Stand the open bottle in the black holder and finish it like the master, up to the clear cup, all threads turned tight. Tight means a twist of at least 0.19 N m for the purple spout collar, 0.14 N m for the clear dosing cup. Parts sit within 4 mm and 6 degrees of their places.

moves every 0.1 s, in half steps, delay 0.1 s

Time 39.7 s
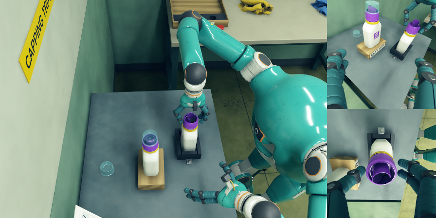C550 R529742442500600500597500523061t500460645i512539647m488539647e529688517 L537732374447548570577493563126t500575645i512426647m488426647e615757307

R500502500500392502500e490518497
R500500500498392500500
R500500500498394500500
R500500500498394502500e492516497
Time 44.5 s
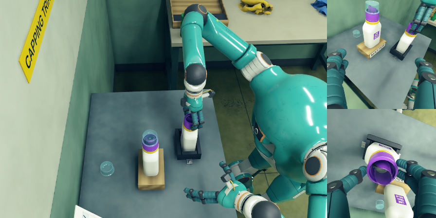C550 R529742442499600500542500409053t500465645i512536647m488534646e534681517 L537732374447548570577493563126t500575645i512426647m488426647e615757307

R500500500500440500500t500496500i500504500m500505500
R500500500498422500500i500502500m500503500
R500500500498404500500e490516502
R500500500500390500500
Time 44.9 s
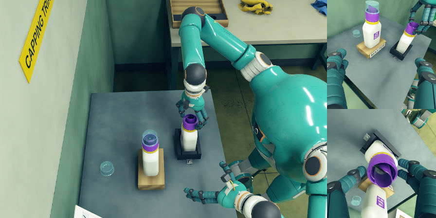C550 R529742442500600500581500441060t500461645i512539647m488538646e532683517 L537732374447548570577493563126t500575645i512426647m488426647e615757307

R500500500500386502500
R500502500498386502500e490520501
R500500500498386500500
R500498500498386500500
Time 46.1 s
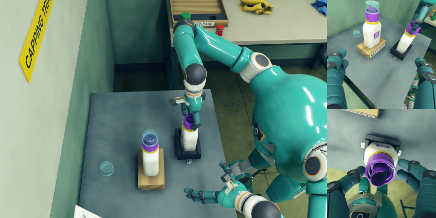C550 R529742442500600500460500592061t500460645i512539647m488538646e525697516 L537732374447548570577493563126t500575645i512426647m488426647e615757307

R500500500500404500500
R500502500500428500500
R500500500500460500500
R500500500500486500500
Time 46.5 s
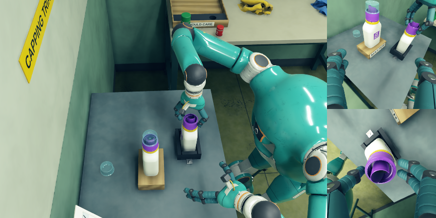C550 R529742442500600500413500549061t500460645i512539647m488538646e523700515 L537732374447548570577493563126t500575645i512426647m488426647e615757307

hold
hold
hold
R500500500500504500500t500504500i500496500m500496500
R500500500500506500500t500507500i500493500m500494500
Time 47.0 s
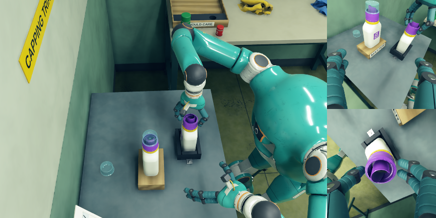C550 R529742442500600500412500547061t500460645i512539647m488538646e523701515 L537732374447548570577493563126t500575645i512426647m488426647e615757307

R500500500500510500500t500505500i500496500m500496500
R500500500500516500500i500497500
R500500500500530500500t500499500i500500499m500495500
R500500500500546500500i500499500e505488505
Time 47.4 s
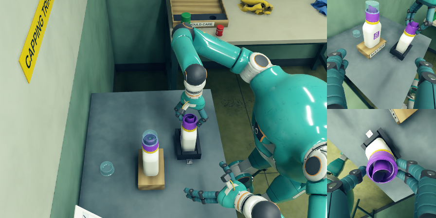C550 R529742442500600500417500556053t500465645i512535647m488534646e523700515 L537732374447548570577493563126t500575645i512426647m488426647e615757307

R500500500500566500500
R500500500500582498500t500503500i500498500m500499500
R500500500500592498500t500511498i500493499m500495499e510480503
R500500500502598500500t500518497i500488498m500489498
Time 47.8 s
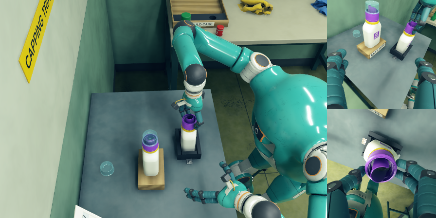C550 R529742441500600500458500591051t500464645i512535647m488531646e524698516 L537732374447548570577493563126t500575645i512426647m488426647e615757307

R500500500502598500500t500519496i500485497m500487497
R500500500500598498500t500519496i500483497m500485497
R500500500500598498500i500482496e510480503
R500500500502598500500
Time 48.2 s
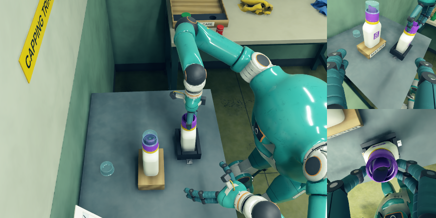C550 R529742441500600500531500595047t500467645i512534646m488530646e526694516 L537732374447548570577493563126t500575645i512426647m488426647e615757307

R500500500502598500500t500519495
R500502502502598498500
R500502502502598498500e512480504
R500502500502596498500
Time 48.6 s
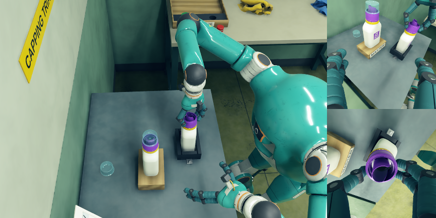C550 R529742441500600500587500549047t500467645i512534646m488529646e528690517 L537732374447548570577493563126t500575645i512426647m488426647e615757308

R502502500502586498500
R500502502500572500500
R500502502500556500500
R502502500502544498500
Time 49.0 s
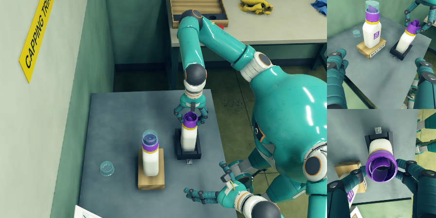C550 R529742442499600500600501490047t500467645i512534646m488529646e530687517 L537732374447548570577493563126t500575645i512426647m488426647e615757307

R502502500500538498500
R500502500500536498500
R500502500500536498500e506488499
R502502500500536498500
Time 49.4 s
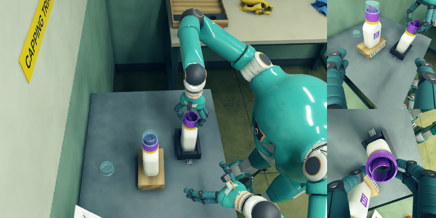C550 R529742442500600500592500462047t500467645i512534646m488529646e530686517 L537732374447548570577493563126t500575645i512426647m488426647e615757307

R502502500500536500500
R500502500500536500500
R500502500500536498500
R500502500500536498500
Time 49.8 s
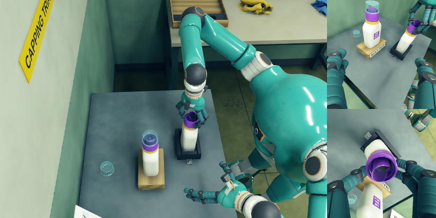C550 R529743442499600500578500438047t500467645i512534646m488529646e532683517 L537732374447548570577493563126t500575645i512426647m488426647e615757307

R500502500500536498500
R500502500500536500500
R502502500500536500500
R502502500500532498500
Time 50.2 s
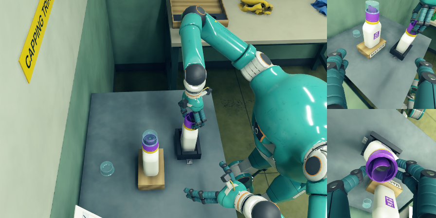C550 R529743442499600500558500419047t500467645i512534646m488529646e532682517 L537732374447548570577493563126t500575645i512426647m488426647e615757307

R500502500500520498500
hold
R500500500500502500500
hold
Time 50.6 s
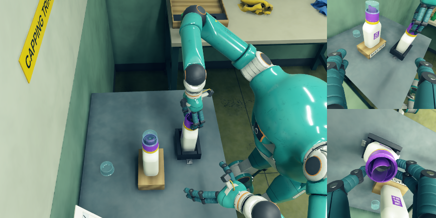C550 R529743442500600500548500412047t500467645i512534646m488529646e533682517 L537732374447548570577493563126t500575645i512426647m488426647e615757307

Rt500514497i500487498m500490498
R502502500500498500500t500505499i500496499m500496499
R502502500500496500500t500499500i500501500m500501500
R500500500500496500500t500498500i500502500m500502500
R500500500500494500500t500497500i500503500m500503500
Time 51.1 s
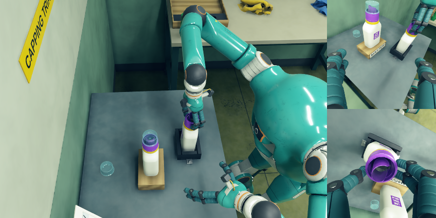C550 R529743442499600500549500413049t500466645i512535646m488530646e533682517 L537732374447548570577493563126t500575645i512426647m488426647e615757307

R500502500500480500500t500496500i500504500m500504500
R500502500500462500500t500495500i500505500m500509500e498504500
R500500500500440500500t500497500i500502500m500507500
R500498500500424500500
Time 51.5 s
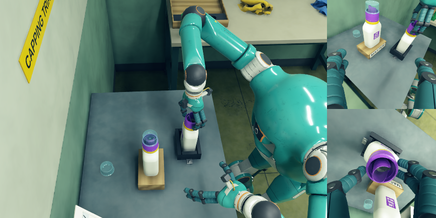C550 R529743442500600500563500422057t500462645i512539646m488534646e532683517 L537732374447548570577493563126t500575645i512426647m488426647e615757307

R498500500498424500500
R498500500498430500500e494510501
R500500500500432502500
R502500500500432502500
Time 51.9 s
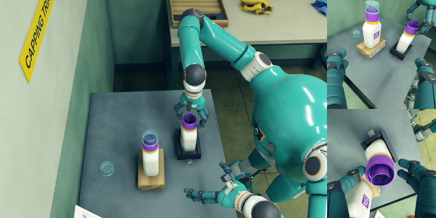C550 R529743442500600500594500467061t500460645i512539646m488539646e530686517 L537732374447548570577493563126t500575645i512426647m488426647e615757307

R500500500500432500500
R498500500500436500500
R500500500498460500500
hold
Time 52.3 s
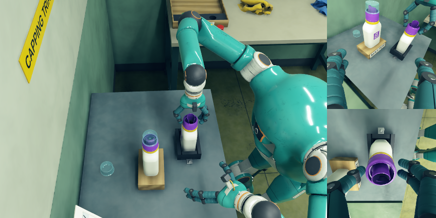C550 R529743442500600500598500517061t500460645i512539646m488539646e529688517 L537732374447548570577493563126t500575645i512426647m488426647e615757307

hold
hold
hold
R500500500500502500500t500504500i500496500m500496500
R500500500500506500500t500511500i500489500m500489500
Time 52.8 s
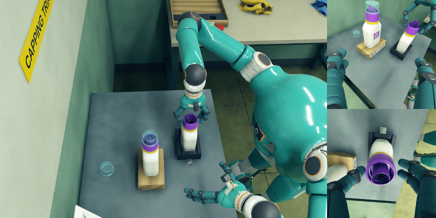C550 R529743442500600500597500523061t500460645i512539646m488539646e529689517 L537732374447548570577493563126t500575645i512426647m488426647e615757307

R500500500500510500500t500505500i500496500m500496500
R500500500502514500500i500498500m500498500e504490499
R500500500502524500500t500504500i500498500m500497500
R500500498500532500500t500512498i500491499m500491499
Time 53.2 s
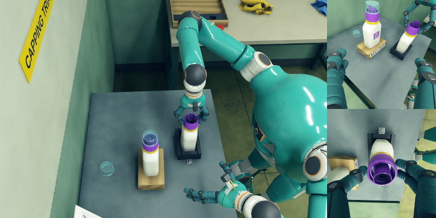C550 R529743442500600500599500514052t500465645i512534647m488535647e529688517 L537732374447548570577493563126t500575645i512426647m488426647e615757307

R500500500500536500500t500519495i500486497m500486497
R500500502500536500500t500520495i500485497m500484497
R500500500500538500500t500520495i500485497m500484497
R500500500500536500500
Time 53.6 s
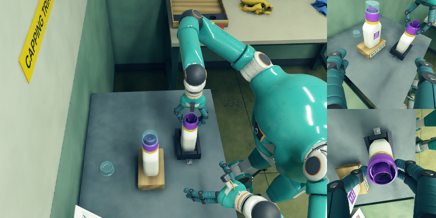C550 R529743442500600500599500487048t500467645i512532646m488534646e530687517 L537732374447548570577493563126t500575645i512426647m488426647e615757308

R500500500500492500500
hold
hold
hold
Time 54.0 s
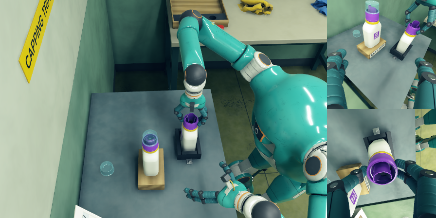C550 R529743442500600500599500487048t500467645i512532646m488533646e530687517 L537732374447548570577493563126t500575645i512426647m488426647e615757308

hold
R500500500500496500500t500514497i500489498m500489498
R500500500500492500500t500504500i500497500m500497500
R500500500500492500500t500499500i500501500m500501500
R500498500500492500500t500498500i500502500m500502500
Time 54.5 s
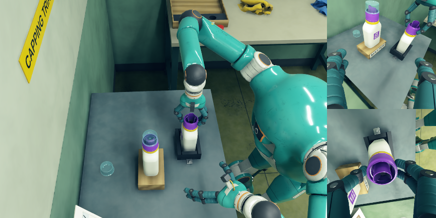C550 R529743442500600500600500491050t500466646i512533647m488534647e529687517 L537732374447548570577493563126t500575645i512426647m488426647e615757308

R500490500t500497500i500503500m500503500
R500478500t500496500i500505500m500504500
R496458499500496502500t500488500i500512500m500512500
R490438497498490502500t500490500m500510500
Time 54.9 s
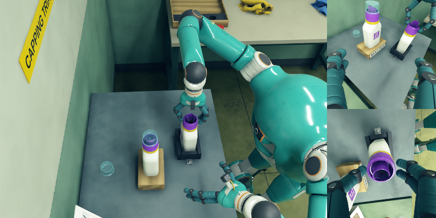C550 R529739442500600500600500494057t500462646i512537647m488537647e530687517 L537732374447548570577493563126t500575645i512426647m488426647e615757308

R477420493495478505500m500507500e511476492
R459412488495462507500i500503500e510476485
R432430480494446511500
R407456472494436515500
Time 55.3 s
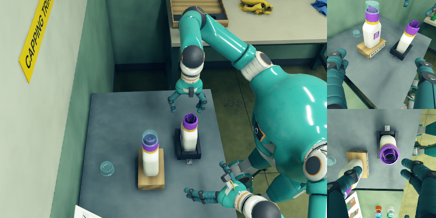C550 R522722440496600496599504516075t500453646i512546647m488546647e532682515 L537732374447548570577493563126t500575645i512426647m488426647e615757308

R392476468495434518500
R390488468497436518500
R390496466497438520500e484516457
R388502465499438522500e485516453
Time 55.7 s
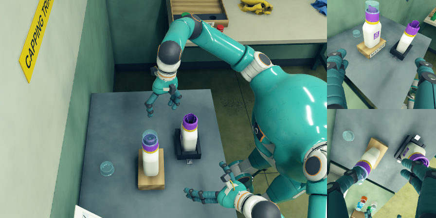C550 R499716432489599489578515560075t500453646i512546647m488546647e528685507 L537732374447548570577493563126t500575645i512426647m488426647e615757307

R390516468500434524500e482524457
R395534470502430527500e481532465
R403556472504426529500e481542477
R415574475506424531500
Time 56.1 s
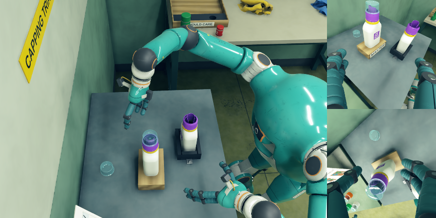C550 R475721425480596482535524591075t500453646i512546647m488546647e524690497 L537732374447548570577493563126t500575645i512426647m488426647e615757308

R428588479507426531500
R442598481507428533500
R454606485509432534500
R463608490509436532500
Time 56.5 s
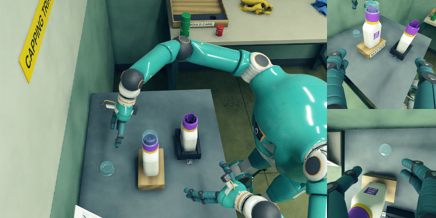C550 R460741421470592474476519595075t500453646i512546647m488546647e520702496 L537732374447548570577493563126t500575645i512426647m488426647e615757308

R473606492510442530500
R481596493510452526500
R488570496507466519500
R494542497504480513500
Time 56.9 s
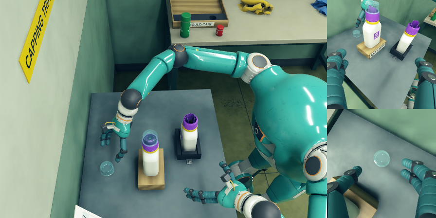C550 R454763419464587468438503578075t500453646i512546647m488546647e517715500 L537732374447548570577493563126t500575645i512426647m488426647e615757308

R498518500501492506500
R500506500
hold
hold
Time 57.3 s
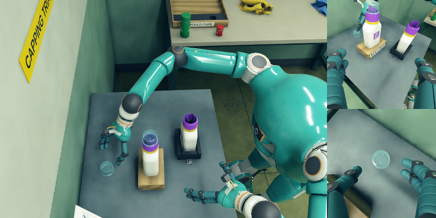C550 R453766418462586466433500574075t500453646i512546647m488546647e517718501 L537732374447548570577493563126t500575645i512426647m488426647e615757308

R498508498t500504500i500496500m500496500
R495520493t500505500m500495500
R488536484i500496500
R485548480t500504500i500495500m500496500
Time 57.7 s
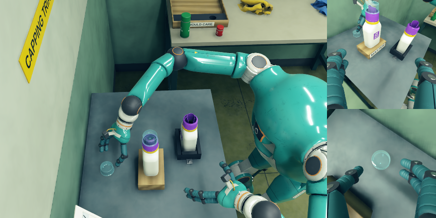C550 R453770417462586466433500575069t500456646i512543647m488542647e516719500 L537732374447548570577493563126t500575645i512426647m488426647e615757308

R485550482t500504500m500497500
R484542484t500502500
R490528488t500505499i500496499m500496499
R495518495t500500499i500499500m500499500
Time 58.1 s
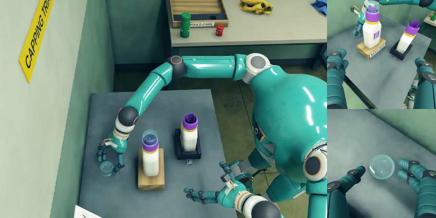C550 R449779413463586466433500575062t500460646i512539647m488539647e516725494 L537732374447548570577493563126t500575645i512426647m488426647e615757307

R496508497t500499500
Ri500501500
hold
R500500500
Rt500504500i500496500m500496500
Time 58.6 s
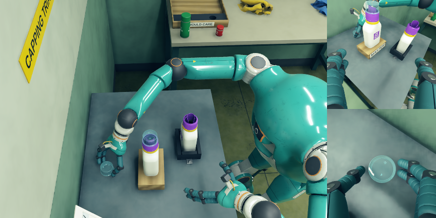C550 R449781413462586466433500575062t500459646i512539647m488539647e516726493 L537732374447548570577493563126t500575645i512426647m488426647e615757308

Rt500512500i500488500m500488500
Rt500512500i500488500m500488500
Rt500501500i500499500m500499500
Rt500505499i500497499m500497499
Rt500511497i500493498m500492498
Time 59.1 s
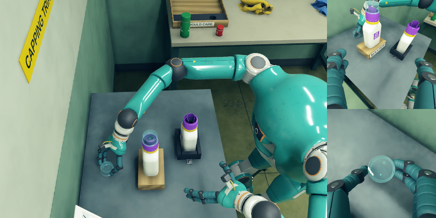C550 R449781413462586466433500575046t500467646i512531647m488531647e516726493 L537732374447548570577493563126t500575645i512426647m488426647e615757308

R500498500t500517495i500488497m500487497
R500492500t500515496
R502480502t500515496i500487497m500487497e500482502
R508462511500500498500
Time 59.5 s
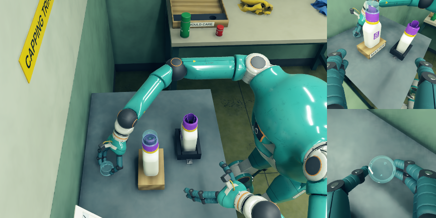C550 R449781413462586466433500575043t500469645i512530646m488530646e516726493 L537732374447548570577493563126t500575645i512426647m488426647e615757308

R517446521501500496500
R535438538501502492500i500488498
R549434554502504488500
R556430559502502488500
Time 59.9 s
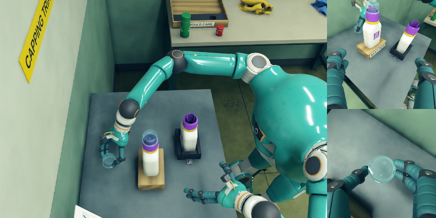C550 R453770418465588467434502575043t500469645i512530646m488530646e516719499 L537732374447548570577493563126t500575645i512426647m488426647e615757308

R556428557
R559426551501498496500
R564426548499496496500
R566426544500494498500
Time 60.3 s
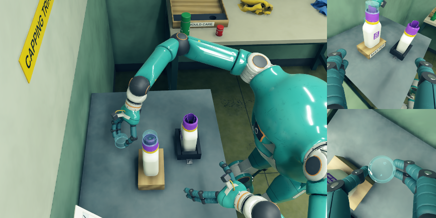C550 R465754430469589468435505576043t500469645i512530646m488530646e520710515 L537732374447548570577493563126t500575645i512426647m488426647e615757308

R571428539500494500500
R578432534500494500500e533462549
R583438528500492500500
R590444521500492502500
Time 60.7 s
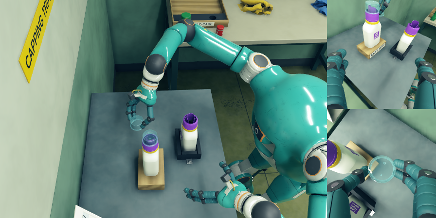C550 R481738439470589466432505573043t500469645i512530646m488530646e527702527 L537732374447548570577493563126t500575645i512426647m488426647e615757308

R595450516500492502500
R598460508500492502500
R603470503499494504500
R606480497499494504500e522476517
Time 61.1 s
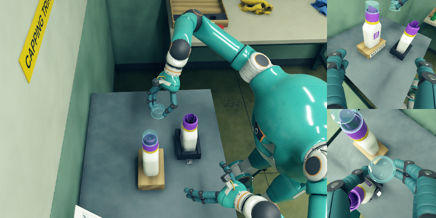C550 R502727443470588463427503569043t500469645i512530646m488530646e533697535 L537732374447548570577493563126t500575645i512426647m488426647e615757308

R604490495499494504500
R592504495500494502500
R571514496502496502500
R541516498
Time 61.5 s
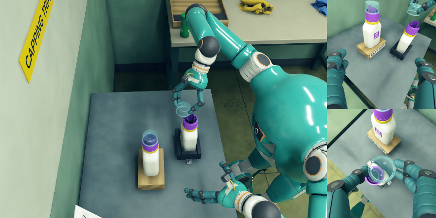C550 R524725443467586462425501566043t500469645i512530646m488530646e537693538 L537732374447548570577493563126t500575645i512426647m488426647e615757308

R516516498500498500500
R504510499
hold
hold
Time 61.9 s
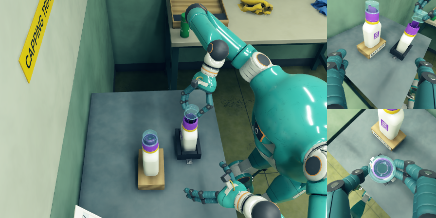C550 R530728442467586462424500565043t500469645i512530646m488530646e537693537 L537732374447548570577493563126t500575645i512426647m488426647e615757308

R500502500
R498508498
R498510498
R498510498
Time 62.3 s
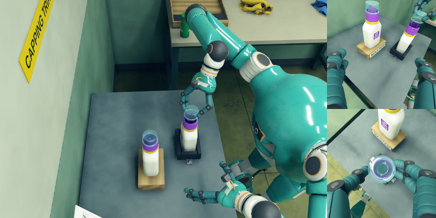C550 R530729442467586462424500565043t500469645i512530646m488530646e536693537 L537732374447548570577493563126t500575645i512426647m488426647e615757308

R498510500
R500510500
R500508500
R500508500
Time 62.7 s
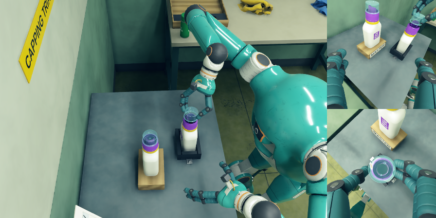C550 R529731442467586462424500565043t500469645i512530646m488530646e536694537 L537732374447548570577493563126t500575645i512426647m488426647e615757308

R500510500
R500510500
R500510500
R500510500
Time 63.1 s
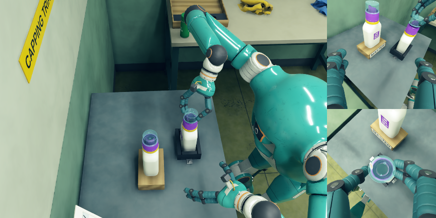C550 R529733442467586462424500565043t500469645i512530646m488530646e536695537 L537732374447548570577493563126t500575645i512426647m488426647e615757308

R500508500
R500508500
R500508500
hold
